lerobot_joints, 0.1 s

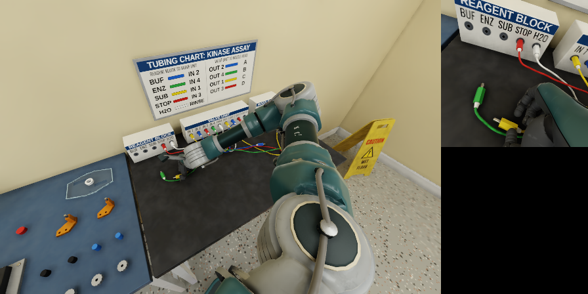R joints 90 69 -123 117 -145 48 -67, 492 -253 5, 6 34 -94, 84 -52 -14, 10, tips 18 29 107, 18 65 108, 7 43 74, -10 40 66, -21 39 60. Torso joints 719. Base. Head -49 46. Camera 105 -66 591, 45 -52 -72, -76 -65 0
{"j1.pos": 90.0, "j2.pos": 69.4, "j3.pos": -122.7, "j4.pos": 116.7, "j5.pos": -144.6, "j6.pos": 47.9, "j7.pos": -66.5, "grip.pos": 11, "thumb_x.pos": 17.9, "thumb_y.pos": 28.9, "thumb_z.pos": 106.9, "index_x.pos": 17.7, "index_y.pos": 64.6, "index_z.pos": 108.1, "middle_x.pos": 6.6, "middle_y.pos": 43.3, "middle_z.pos": 73.8, "ring_x.pos": -9.7, "ring_y.pos": 40.0, "ring_z.pos": 65.8, "little_x.pos": -21.5, "little_y.pos": 39.2, "little_z.pos": 59.6, "t1.pos": 719.0, "forward.pos": 0.0, "left.pos": 0.0, "turn_left.pos": 0.0, "pan.pos": -49.2, "tilt.pos": 46.0}

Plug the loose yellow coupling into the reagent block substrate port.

{"j1.pos": 88.2, "j2.pos": 69.0, "j3.pos": -122.4, "j4.pos": 117.2, "j5.pos": -149.7, "j6.pos": 49.0, "j7.pos": -63.2, "grip.pos": 11, "thumb_x.pos": 18.0, "thumb_y.pos": 29.0, "thumb_z.pos": 106.9, "index_x.pos": 17.7, "index_y.pos": 64.4, "index_z.pos": 108.1, "middle_x.pos": 6.6, "middle_y.pos": 43.9, "middle_z.pos": 73.1, "ring_x.pos": -9.8, "ring_y.pos": 40.7, "ring_z.pos": 65.2, "little_x.pos": -21.0, "little_y.pos": 39.1, "little_z.pos": 59.0, "t1.pos": 719.3, "forward.pos": 0.0, "left.pos": 0.0, "turn_left.pos": 0.0, "pan.pos": -49.1, "tilt.pos": 46.0}
